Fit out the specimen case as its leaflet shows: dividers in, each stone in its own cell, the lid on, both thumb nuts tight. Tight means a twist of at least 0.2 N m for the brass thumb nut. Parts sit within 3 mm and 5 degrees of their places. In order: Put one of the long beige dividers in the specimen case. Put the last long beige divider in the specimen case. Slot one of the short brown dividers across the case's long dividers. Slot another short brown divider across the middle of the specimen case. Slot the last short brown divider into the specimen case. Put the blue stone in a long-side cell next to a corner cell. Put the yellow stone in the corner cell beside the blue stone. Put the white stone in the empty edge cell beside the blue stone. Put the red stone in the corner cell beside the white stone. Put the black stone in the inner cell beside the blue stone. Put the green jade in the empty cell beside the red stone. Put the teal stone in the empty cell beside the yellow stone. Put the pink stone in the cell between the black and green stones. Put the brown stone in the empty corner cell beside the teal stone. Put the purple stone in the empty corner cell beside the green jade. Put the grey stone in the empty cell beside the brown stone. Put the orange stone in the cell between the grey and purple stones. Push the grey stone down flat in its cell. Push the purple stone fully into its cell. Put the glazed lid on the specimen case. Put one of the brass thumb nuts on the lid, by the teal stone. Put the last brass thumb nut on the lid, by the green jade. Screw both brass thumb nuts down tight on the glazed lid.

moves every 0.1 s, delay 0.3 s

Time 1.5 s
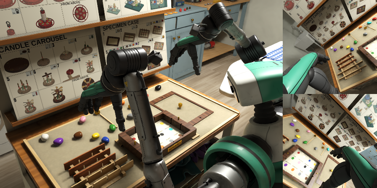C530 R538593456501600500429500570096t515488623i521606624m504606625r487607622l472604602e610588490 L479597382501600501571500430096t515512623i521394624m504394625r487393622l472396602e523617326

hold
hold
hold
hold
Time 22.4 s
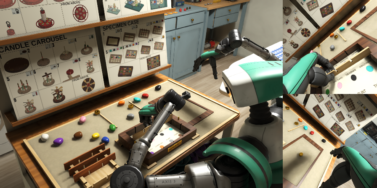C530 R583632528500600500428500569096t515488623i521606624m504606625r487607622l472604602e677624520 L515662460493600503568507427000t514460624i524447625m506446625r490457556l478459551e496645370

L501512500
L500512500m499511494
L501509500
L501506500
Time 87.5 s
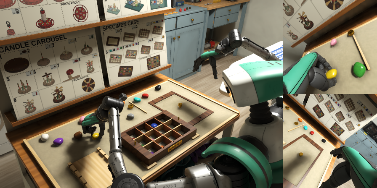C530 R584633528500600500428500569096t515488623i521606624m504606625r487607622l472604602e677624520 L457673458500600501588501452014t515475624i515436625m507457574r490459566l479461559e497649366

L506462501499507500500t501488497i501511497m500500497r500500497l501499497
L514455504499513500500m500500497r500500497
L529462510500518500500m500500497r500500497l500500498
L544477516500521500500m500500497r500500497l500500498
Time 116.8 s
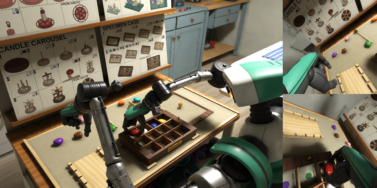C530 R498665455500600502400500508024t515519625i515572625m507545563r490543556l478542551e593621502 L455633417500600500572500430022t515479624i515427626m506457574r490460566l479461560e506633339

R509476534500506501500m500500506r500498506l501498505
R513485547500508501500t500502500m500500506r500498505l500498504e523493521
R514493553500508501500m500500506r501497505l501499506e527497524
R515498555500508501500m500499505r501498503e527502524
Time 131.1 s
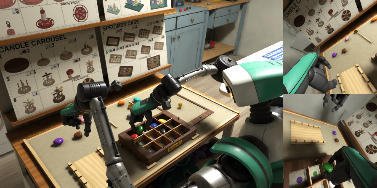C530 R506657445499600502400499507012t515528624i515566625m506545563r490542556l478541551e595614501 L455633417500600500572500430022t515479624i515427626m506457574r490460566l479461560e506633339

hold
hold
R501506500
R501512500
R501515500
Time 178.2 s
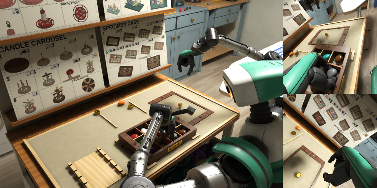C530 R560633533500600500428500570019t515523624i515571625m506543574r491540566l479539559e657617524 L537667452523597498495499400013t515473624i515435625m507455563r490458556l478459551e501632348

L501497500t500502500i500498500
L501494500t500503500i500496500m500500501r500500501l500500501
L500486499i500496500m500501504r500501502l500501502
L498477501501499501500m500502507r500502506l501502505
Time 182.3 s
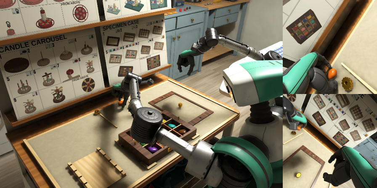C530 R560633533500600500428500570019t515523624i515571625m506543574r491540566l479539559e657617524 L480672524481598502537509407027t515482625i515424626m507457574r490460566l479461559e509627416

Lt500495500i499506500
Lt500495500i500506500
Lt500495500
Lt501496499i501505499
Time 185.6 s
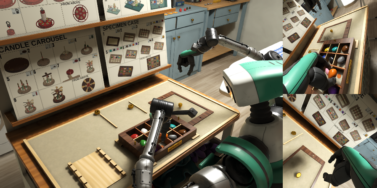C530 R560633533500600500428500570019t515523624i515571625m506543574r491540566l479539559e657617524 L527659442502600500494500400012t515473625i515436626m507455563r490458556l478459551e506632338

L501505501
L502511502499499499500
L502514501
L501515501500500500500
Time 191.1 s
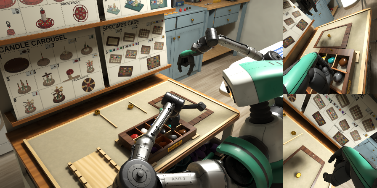C530 R560633533500600500428500570019t515523624i515571625m506543574r491540566l479539559e657617524 L537662456503600500495500400000t521456580i517452625m506457575r490460566l478461560e500624355

L500514503
L500509500
L500505497
L500502495
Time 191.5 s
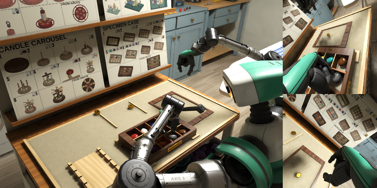C530 R560633533500600500428500570019t515523624i515571625m506543574r491540566l479539559e657617524 L537666457503600500496500400000t521456580i517452625m506457575r490460566l478461560e500626356

L500501493i500502499
L500501493
L501501495i500502499
L501501497i500501500
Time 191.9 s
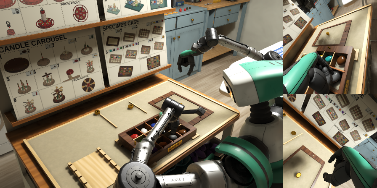C530 R560633533500600500428500570019t515523624i515571625m506543574r491540566l479539559e657617524 L537667455502600500496500400000t521456580i517453624m506457575r490460566l478461560e500627354

L500500498i500500501
L500496499i500501500
L498488498i500499500
L494481495i500499500
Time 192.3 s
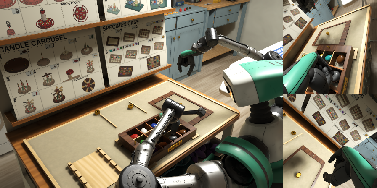C530 R560633533500600500428500570019t515523624i515571625m506543574r491540566l479539559e657617524 L537667454502600500496500400000t521456580i517453624m506457575r490460566l478461560e501627352

L481484484
L469490473
L462497468i500498501
L463500469
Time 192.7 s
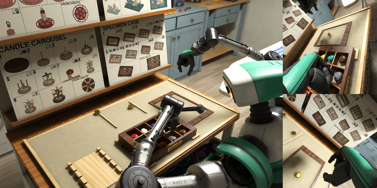C530 R560633533500600500428500570019t515523624i515571625m506543574r491540566l479539559e657617524 L534661452502600500496500400000t521456580i518455624m506457575r490460566l478461560e502627349

L472504476
L481506485
L491504493
hold
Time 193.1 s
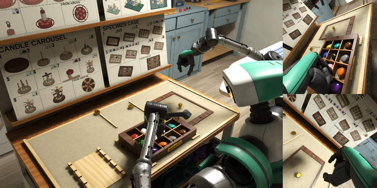C530 R560633533500600500428500570019t515523624i515571625m506543574r491540566l479539559e657617524 L519661440503600501496501400000t521456580i518453624m506457575r490460566l478461560e509634334

hold
hold
L500507501
L499514501
L500514501
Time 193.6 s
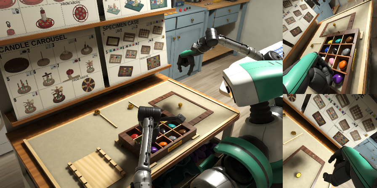C530 R560633533500600500428500570019t515523624i515571625m506543574r491540566l479539559e657617524 L517662438502600500496500400000t521456580i518453624m506457575r490460566l478461560e510635333

L500509500500501501500
L500504498
L500502496500500500500
L500501495i499499500
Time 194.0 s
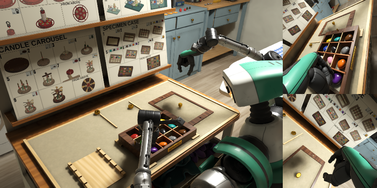C530 R560633533500600500428500570019t515523624i515571625m506543574r491540566l479539559e657617524 L516666438502600500496500400000t521456580i518453624m506457575r490460566l478461560e510636332

L499501495
L499501496
L500500498
L501498499
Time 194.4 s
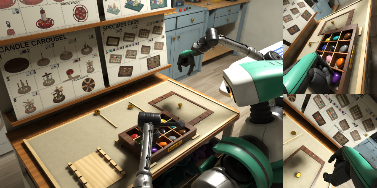C530 R560633533500600500428500570019t515523624i515571625m506543574r491540566l479539559e657617524 L516667437502600500496500400000t521456580i517453624m506457575r490460566l478461560e511637331

L500495500
L500488500i499497501
L500480500i500498501
L501472500
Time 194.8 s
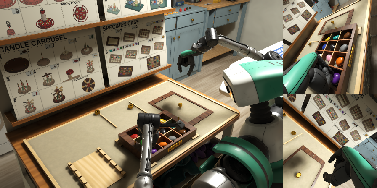C530 R560633533500600500428500570019t515523624i515571625m506543574r491540566l479539559e657617524 L516667436502600500496500400000t521456580i517454624m506457575r490460566l478461560e511637330

L500468500
L500472500
L500480500
L501489500
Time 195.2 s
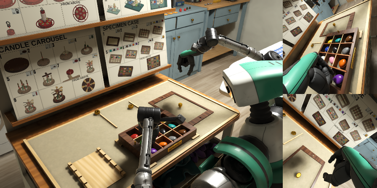C530 R560633533500600500428500570019t515523624i515571625m506543574r491540566l479539559e657617524 L516660436502600500496500400000t521456580i517452625m506457575r490460566l478461560e510635332

hold
hold
hold
Rt500499500i500502500
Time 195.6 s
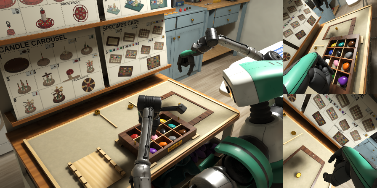C530 R560633533500600500428500570019t515523624i515571625m506543574r491540566l479539559e657617524 L516651436502600500496500400000t521456580i518452625m506457575r490460566l478461560e509633334

Rt500492502i501510502m499501512
Rt500479502i502522502m498513534
Rt500470499i505526500m497541547
Rt500473497i506521498m499554538
Ri506514497m502548518
Rm503528502
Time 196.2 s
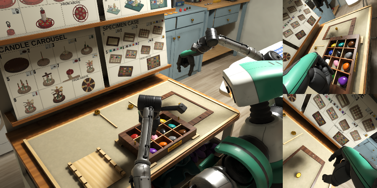C530 R560633533500600500428500570043t515509627i516587628m505548598r491540566l479539559e657617524 L516651436502600500496500400000t521456580i518452625m506457575r490460566l478461560e509633334

Rm502512499
hold
hold
R499506495t500510502i500493501m500495500 L490496496
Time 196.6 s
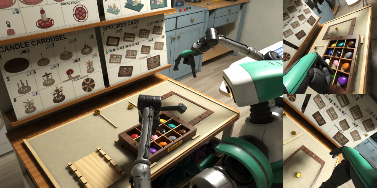C530 R560633533500600500428500570096t515488623i523605625m506603626r491540566l479539559e657617524 L516651436502600500496500400000t521456580i518452625m506457575r490460566l478461560e509633334

R498514489t500515502i500487501m500489500 L479493492500498500500
R496524482t500515501i500486501m500489500 L466489488500491500500
R494531477500500499500t500510500i501489500m500489500 L458486484500483501500
R494537476t500509500i501489500m500489500 L452484482500479501500
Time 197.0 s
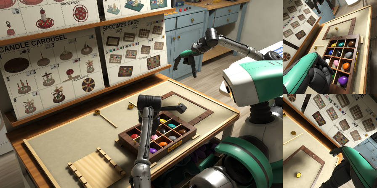C530 R559635532500600500428500570094t515493624i523601625m506603626r491540566l479539559e657618524 L513650436502600500496500400000t521456580i518452625m506457575r490460566l478461560e509634334

R495539477t500511500i500489500m500488500 L450483482500478501500
R496540481t500512500i500489500m500488500 L449484482500478501500
R497537486500501499500t500509500i500488500m500488500e497507502 L449483482500477501500e499495503
R498529492t500509500i500495500m500488500e498504502 L449483482499477501500e497493506
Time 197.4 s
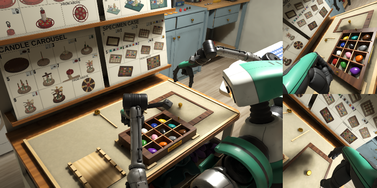C530 R557646524501600500429500570067t515506625i524587626m506590626r491540566l479539559e656620525 L498645430501600500516500401000t521456580i518452625m506457575r490460566l478461560e510634332

R499520496t500502500i500494500m500494500 L450483482499478501500e496492508
R500512499t500503500m500496500 L452485483500479501500e496492510
Rt500503499i500497499m500497499 L455485485500480502500
Rt501512498i499494499m500493498r499500498l500500498 L465487488500484502500
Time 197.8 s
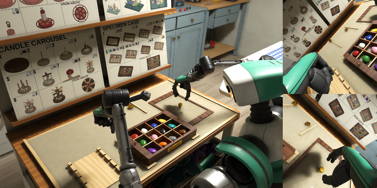C530 R556662518501600501429501571038t515520625i524574626m506573626r491540566l479539559e654624526 L474638423501600500549499413000t521456580i518452625m506457575r490460566l478461560e509632334

Rt500503500i500499500m500498500r499500500l501500500 L476491491500489501500
Rt500499500i500501500m500501500l500500501 L488496495499494501500
Rm500503501r500500501
hold
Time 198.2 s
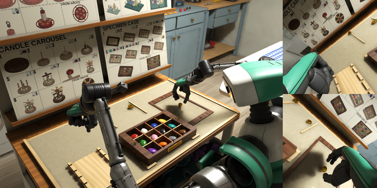C530 R556664518502600500429501571026t515526624i523568625m506568624r490540565l478539559e654624526 L457633417500600501569500428000t521456580i518452625m506457575r490460566l478461560e508629337

L500499501
L500499500
hold
R501504500
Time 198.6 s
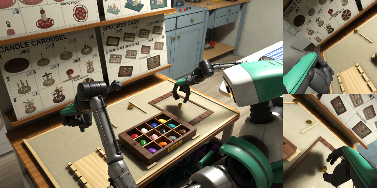C530 R556664518502600500429501571031t515523624i524570625m506570625r490540566l478539560e654625526 L455632417500600500572500430000t521456580i518452625m506457575r490460566l478461560e507629338

R501508500500499500500
R501513500
R501514500
R501513500
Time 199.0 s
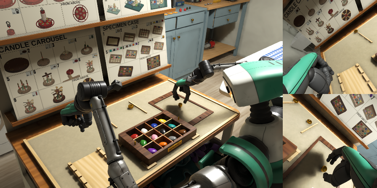C530 R556665518502600500429501571032t515523624i524570625m506570625r490540566l478539560e654625526 L455632417500600500572500430000t521456580i518452625m506457575r490460566l478461560e507629338

R500508500
R500504500
hold
hold
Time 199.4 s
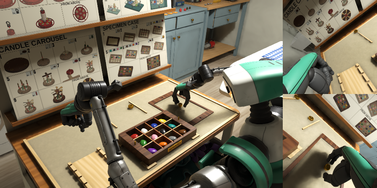C530 R556670518502600500429501570032t515523624i524570625m506570625r490540566l478539560e655627527 L455632417500600500572500430000t521456580i518452625m506457575r490460566l478461560e507629338

hold
Rt500505500i500496500m500495500
R500500500
Rm500495500
Rt500504500i500496500m500495500
Rt500503500m500495500
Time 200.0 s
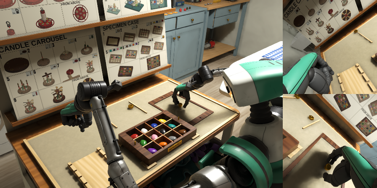C530 R556671518502600500429501570028t515525624i524568625m506568625r490540566l478539560e655627527 L455632417500600500572500430000t521456580i518452625m506457575r490460566l478461560e507629338

Rt500503500i500496500m500495500
Rt500503500i500496500m500495500
Rt500504500i500496500m500499499
Ri500496500m500500499
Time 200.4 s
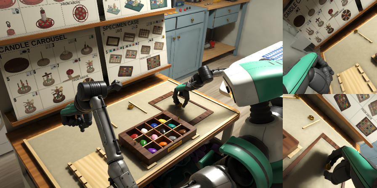C530 R556671518502600500429501570018t515530624i524564625m506562626r490540566l478539560e655628527 L455632417500600500572500430000t521456580i518452625m506457575r490460566l478461560e507629338

Rt500508498i499497499m500495498r500500499l501500499
Rt501515495i499494497m499490496r500500497l501500497
R501498499t502516494i498493497m499489496
R501495499t502517494i499491497m499489496r500500497l501500497
R500492500m500491497r500500497l501500497
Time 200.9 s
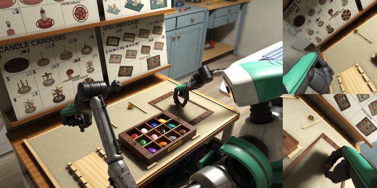C530 R556671518502600500429501570013t515532624i524561625m506560625r490540565l479539559e655628527 L455632417500600500572500430000t521456580i518452625m506457575r490460566l478461560e507629338

R500487500t501518494i498489497m500490496e501493499
R500480500t500516495i498491497m500493497r500500497l500500498e499490498
R500469500t500517494i498490497m500492496r500501497l500500498e500488499
R500464498500499500500t501520492i498489496m500491495l500500498e496488497
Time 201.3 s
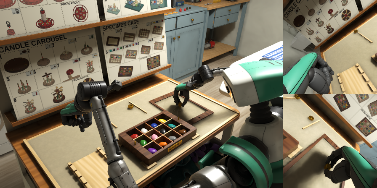C530 R556669518502600500429501570010t516534624i524561625m506557625r490540561l479539555e655626527 L455632417500600500572500430000t521456580i518452625m506457575r490460566l478461560e507629338

R496466490501491500500t501522491i498488496m500490495r500501497l500501498e496490498
R491474481501482500500t501523491m500489495e493492498
R486484472500477500500i497487495r500501498l500501499e491496500
R484491469500476500500t500522491l500501499e488497500
